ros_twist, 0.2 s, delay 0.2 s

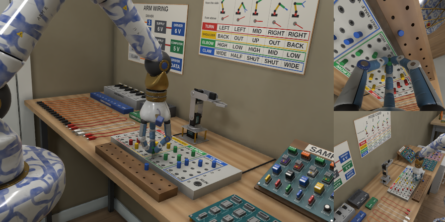R 489 -16 36, 0 0 -100, -50 86 0, 7, tips 0 -11 146, 11 6 146, -10 5 146. Base. Camera -33 -687 415, 62 73 -29, 78 -63 7

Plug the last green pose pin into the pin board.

twist: {linear: {x: 0.001, y: 0.000, z: -0.027}, angular: {x: 0.00, y: 0.00, z: 0.00}}
gripper: {position: 0.000}
thumb: {thumb_x: 0.000, thumb_y: 0.000, thumb_z: 0.000}
index: {index_x: 0.000, index_y: 0.000, index_z: 0.000}
middle: {middle_x: 0.000, middle_y: 0.000, middle_z: 0.000}
cmd_vel: {linear: {x: 0.000, y: 0.000}, angular: {z: 0.00}}
